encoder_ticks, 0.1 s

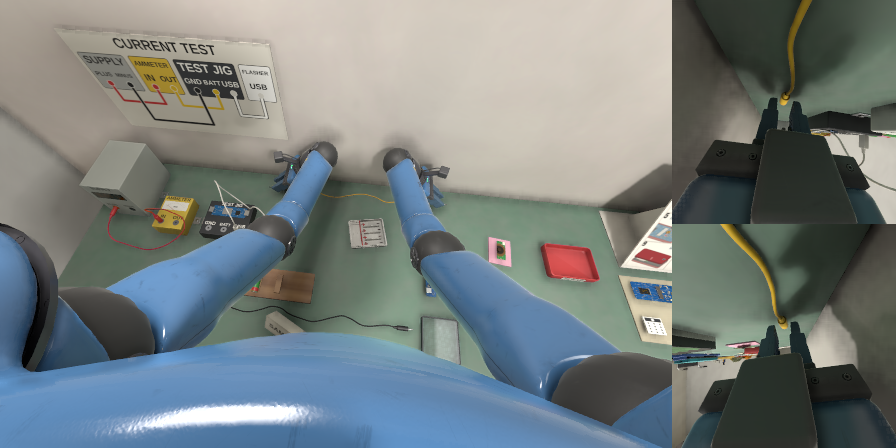R joints -12 37 44 -44 -93 -75, 621 -255 28, -1 -71 -70, 100 -1 -1, 20. L joints -12 36 45 -44 -92 -76, 622 260 28, 0 71 -71, -100 0 0, 20. Torso joints 695. Base. Camera 95 8 782, 47 6 -88, 12 -99 0
1907,2469,2548,1548,993,1197,20,1914,2462,2563,1550,998,1185,20,695,0,0,2048

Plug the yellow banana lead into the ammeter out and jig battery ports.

1908,2475,2520,1550,1010,1212,20,1914,2467,2536,1551,1015,1200,20,695,0,0,2048
